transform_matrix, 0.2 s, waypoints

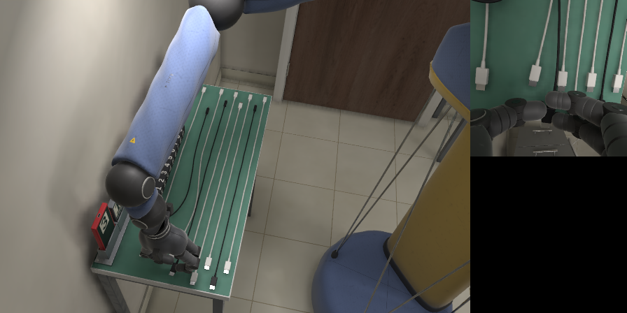R 799 -144 838, -14 6 -99, -81 57 15, 2, tips 0 -14 158, 15 5 158, -15 15 161. Base. Camera 896 324 1889, -28 -54 -79, -91 41 4
matrix: -0.569 -0.810 -0.141 0.799 -0.822 0.567 0.055 -0.144 0.035 0.148 -0.988 0.838; gripper: 0.002; thumb: 0.000 -0.014 0.158; index: 0.015 0.005 0.158; middle: -0.015 0.015 0.161
base: 0.000 0.000 0.000

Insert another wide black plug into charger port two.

matrix: -0.568 -0.810 -0.145 0.799 -0.822 0.567 0.056 -0.142 0.036 0.151 -0.988 0.840; gripper: 0.000; thumb: 0.000 -0.010 0.156; middle: -0.015 0.008 0.158
